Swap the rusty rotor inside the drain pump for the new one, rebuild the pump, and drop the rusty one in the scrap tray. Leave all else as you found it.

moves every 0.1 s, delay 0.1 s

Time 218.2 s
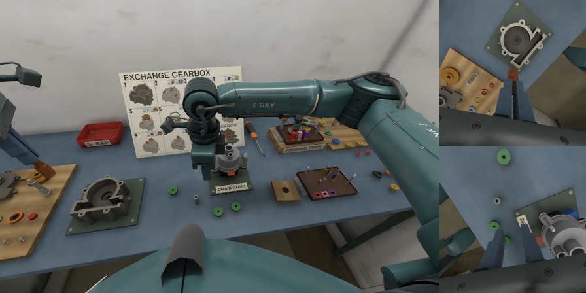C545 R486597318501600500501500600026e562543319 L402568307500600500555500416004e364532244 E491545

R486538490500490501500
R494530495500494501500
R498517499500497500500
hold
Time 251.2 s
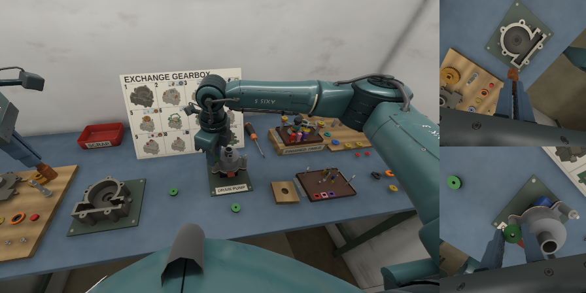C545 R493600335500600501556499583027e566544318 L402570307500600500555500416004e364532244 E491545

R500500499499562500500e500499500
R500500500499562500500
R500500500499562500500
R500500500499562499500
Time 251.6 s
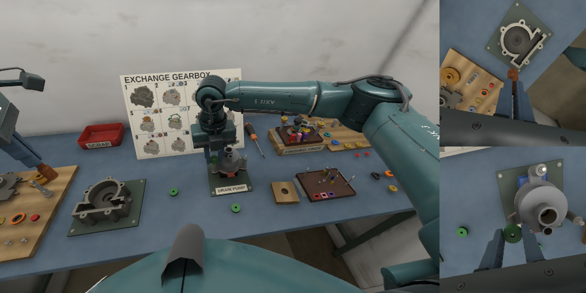C545 R493601335500600501600500509027e566544318 L402570307500600500555500416004e364532244 E491545

R500500500500562499500
R500499500500562499500
R500499500500562499500
R500499499499562499500
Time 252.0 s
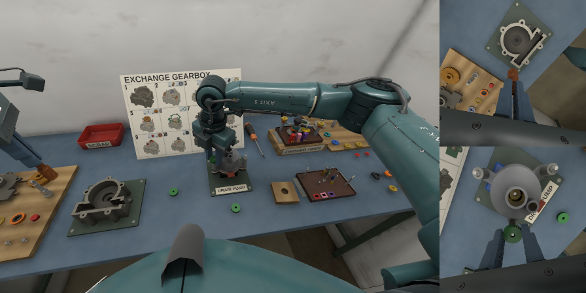C545 R492601335500600500570501429027e566545318 L402570307500600500555500416004e364532244 E491545

R500499499499558499500e500499500
R500499499499537499500
R500499499499515499500
hold
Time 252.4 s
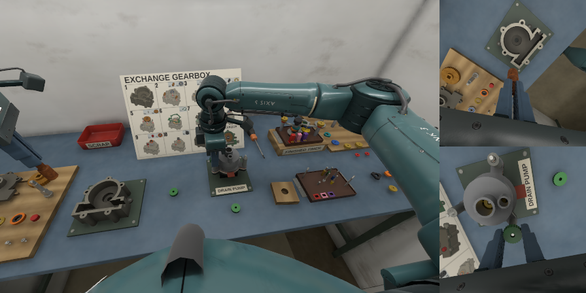C545 R492601335500600501512501401027e566545318 L402570307500600500555500416004e364532244 E491545

hold
R500499499499475500510
R500499499499451500508
R500500500500439500500
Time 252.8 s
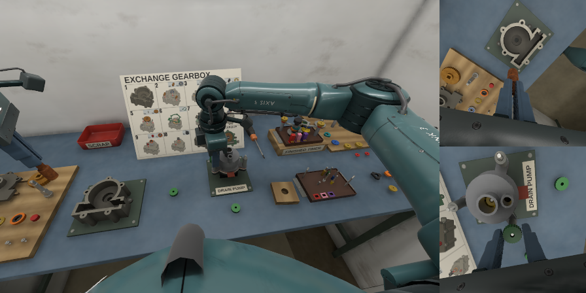C545 R492601334500600500533500406034e566545318 L402570307500600500555500416004e364532244 E491545

R500501500500438500500
R500501500500438500500
R501500500500438500500
R501500500500438501500
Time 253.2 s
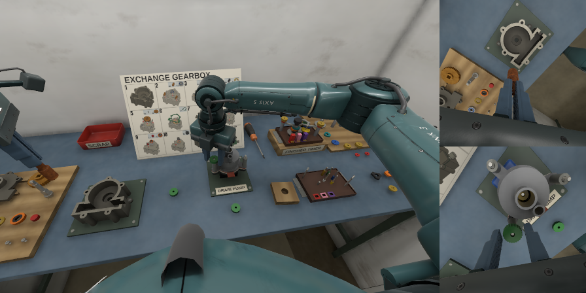C545 R492601334500600500594500465035e566545318 L402570307500600500555500416004e364532244 E491545

R500500500500438501500
R500500500500438501500
R500500500500438500500
R500500500500438500500
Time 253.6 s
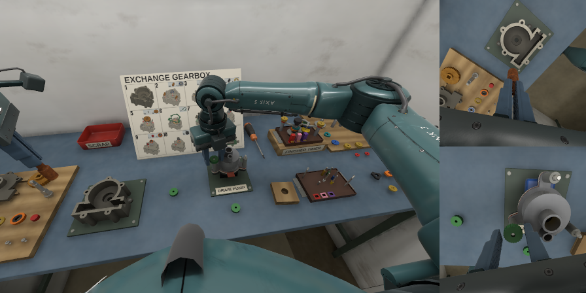C545 R493601334500600500586500551035e566545318 L402570307500600500555500416004e364532244 E491545

R500500500500439501500
R500500501500438501500
R500500500500438501500
R500500500500438500500
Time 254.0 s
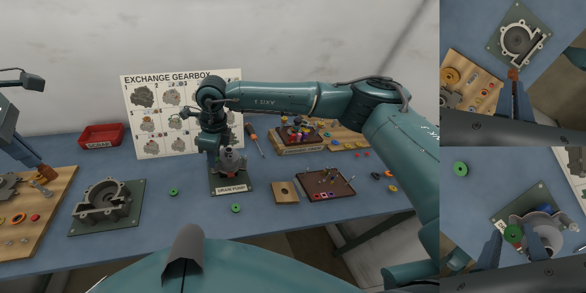C545 R493601335500600500515500599035e566544318 L402570307500600500555500416004e364532244 E491545

R500500500500438500500
R500500500500438501500
R500500500500438501500e501496500
R500500500500438501500
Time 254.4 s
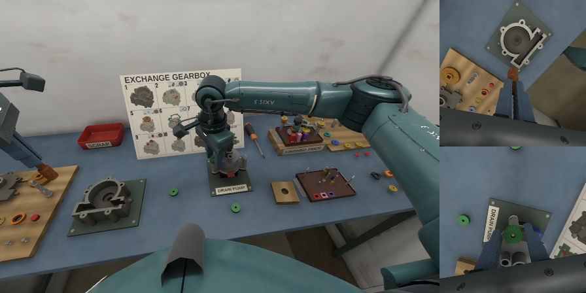C545 R493601334500600500433500574035e566544318 L402570307500600500555500416004e364532244 E491545

R500500500500438500500
R500501500500439500500
R500500500500439500500
R500500500500438501500
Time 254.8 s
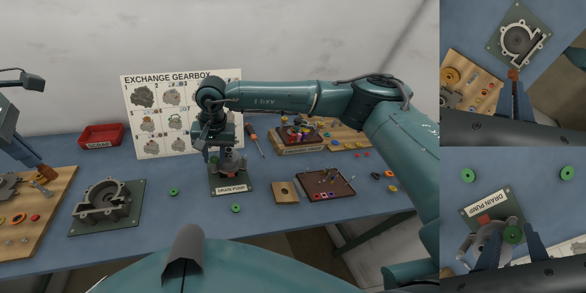C545 R493601335500600500400500496035e566543318 L402570307500600500555500416004e364532244 E491545

R500500500500438501500
R500500500500438500500
R500500500500442500500
R500500500500463500500
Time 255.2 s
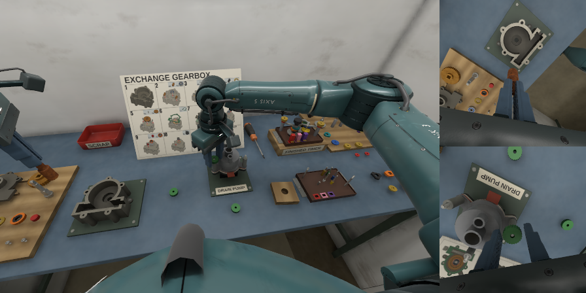C545 R492601334500600500440500420035e566543318 L402570307500600500555500416004e364532244 E491545

R500500500500485500500
hold
R500500500
R500500500500504500465
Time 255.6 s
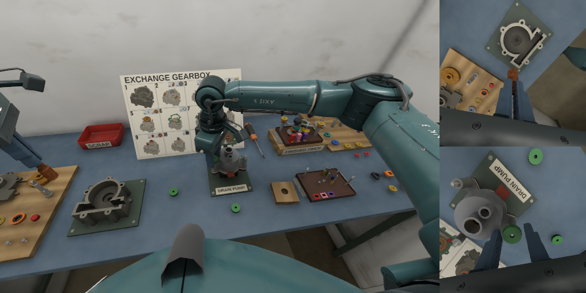C545 R492601334500600500459500409035e566543318 L402570307500600500555500416004e364532244 E491545

R500500500500523500500
R500500500500544500500
R500500499500556500500
R500500499499558499500
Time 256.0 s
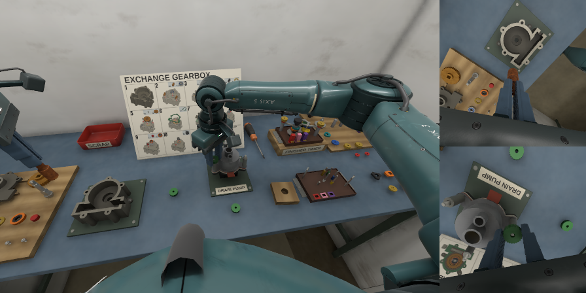C545 R492601335500600500426500433027e566543318 L402570307500600500555500416004e364532244 E491545

R500500499499558499500e501498500
R500500499500558499500
R500500499500558499500
R500500499500558499500
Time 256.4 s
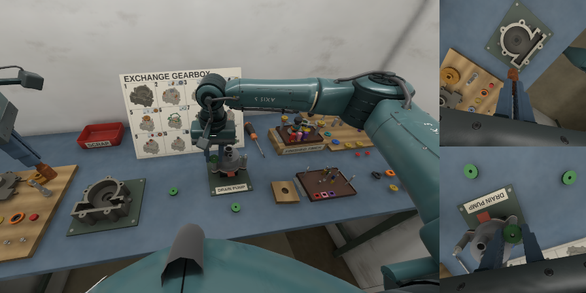C545 R493600335500600500400500509027e566542318 L402569307500600500555500416004e364532244 E491545

R500500499500558499500
R500500499500558499500
R500500499499558499500
R500500499499559499500
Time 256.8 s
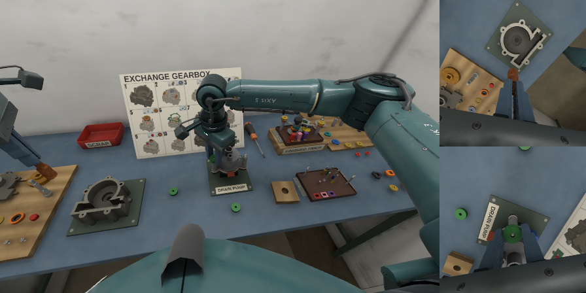C545 R493600335499600501439499580027e567543318 L402569307500600500555500416004e364532244 E491545

R500500499499558499500
R499500499499558499500
R499500499499558499500
R499500499499556499500e499498500
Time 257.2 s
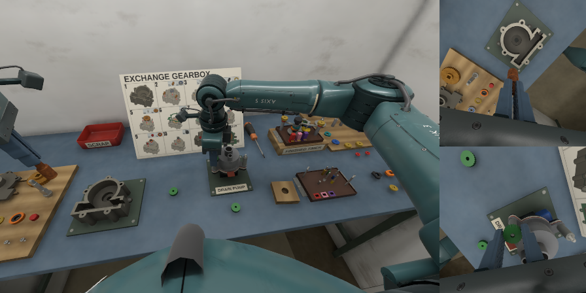C545 R493600335500600501518499598027e567543318 L402569307500600500555500416004e364532244 E491545

R499500499499543499500
R500500499499529500500
R500500500499521500500
R500500500499519500500
